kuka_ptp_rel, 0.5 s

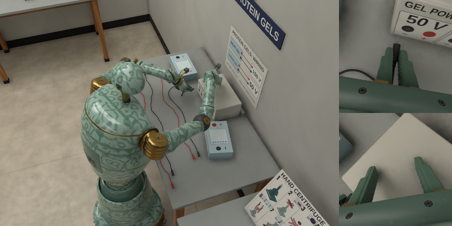R joints 86 3 -53 55 70 -77 -150, 754 8 126, 55 36 -75, 55 -83 0, 59. L joints 86 35 -81 100 65 -75 -108, 648 104 56, 61 -22 -76, -35 -94 -1, 10. Torso joints 204. Base. Camera -352 -916 1495, 41 50 -76, 77 -64 -1

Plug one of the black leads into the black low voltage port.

R: PTP_REL {A1 -0.14, A2 -0.05, A3 -0.09, A4 -0.10, A5 -0.16, A6 0.25, A7 -0.09}
R: GRIP(59.6)
L: PTP_REL {A1 -0.40, A2 -2.76, A3 -0.13, A4 -3.17, A5 -1.51, A6 1.88, A7 -1.55}
L: GRIP(0.5)
